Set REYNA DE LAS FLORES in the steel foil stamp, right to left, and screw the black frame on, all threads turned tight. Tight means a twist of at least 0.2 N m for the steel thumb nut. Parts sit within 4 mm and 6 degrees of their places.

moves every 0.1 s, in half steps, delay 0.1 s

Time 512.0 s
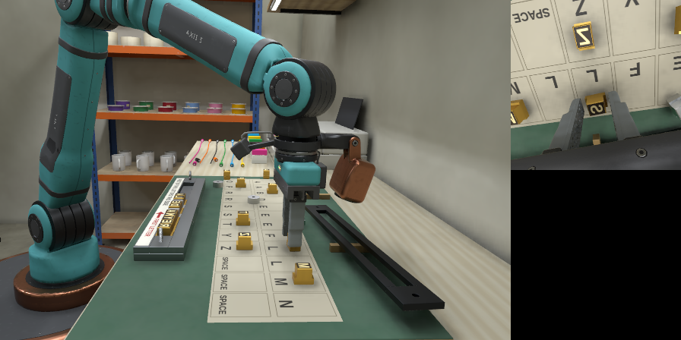C513 R517560388500600500488500599032

hold
hold
R499496502498502499468
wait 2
R499496502500500500500
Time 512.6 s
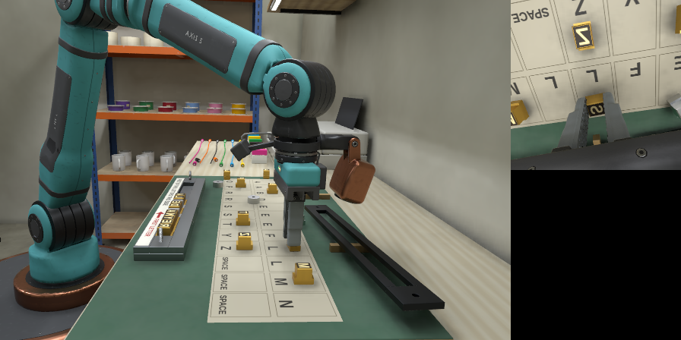C513 R517560388500600500488500599019

R499482502
R499456502
R483432516500514500500
R457418539500536500500
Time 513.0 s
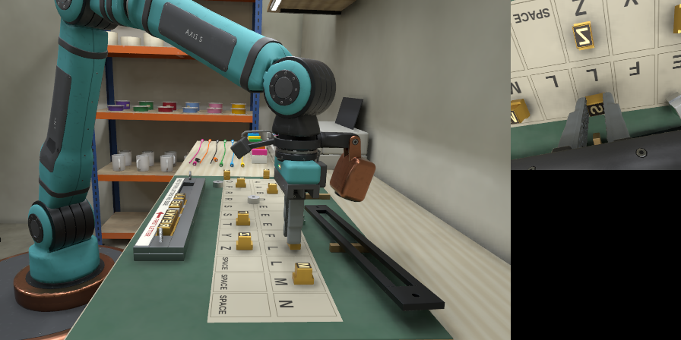C513 R517559388500600500488500599019

R427426568500562500500
R402450590500582500500
R386474604500596500500
R380490609500606500500
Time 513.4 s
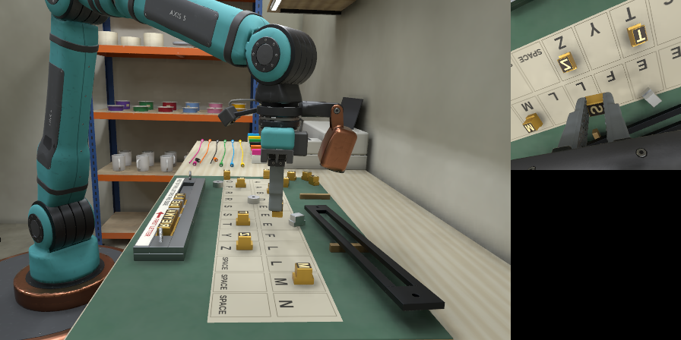C513 R506547398500600500521500598019

R379496611500612500500
R379498611500616500500
R376498612500614500500
R376498612500610500500
